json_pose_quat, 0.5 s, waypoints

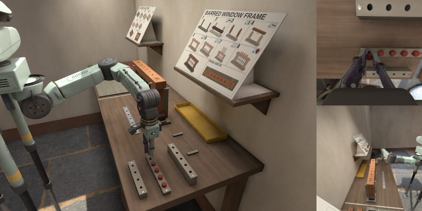R 648 -278 65, 0 0 -100, 1 -100 0, 17. Base. Camera 444 -871 622, 33 81 -48, 93 -38 0
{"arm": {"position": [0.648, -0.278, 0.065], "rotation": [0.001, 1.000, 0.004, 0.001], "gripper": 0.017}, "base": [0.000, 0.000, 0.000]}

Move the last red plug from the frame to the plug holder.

{"arm": {"position": [0.647, -0.278, 0.052], "gripper": 0.011}}
